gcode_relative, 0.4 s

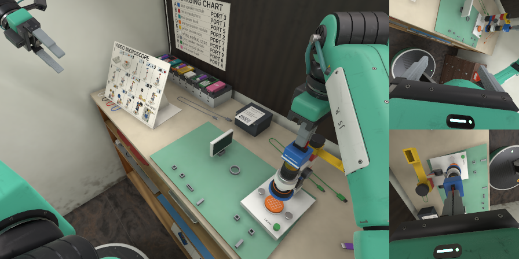R 514 -498 326, 2 -1 -100, -93 38 -2, 1. L 405 144 406, 13 -64 -76, -17 -77 62, 110. Camera 132 -470 651, 62 40 -68, 52 -85 -3

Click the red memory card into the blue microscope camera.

T1 G91 G1 X1.0 Y-0.1 Z-2.4 A0.0 B0.0 C0.0 S16.0
T2 G91 G1 X-0.1 Y0.0 Z0.0
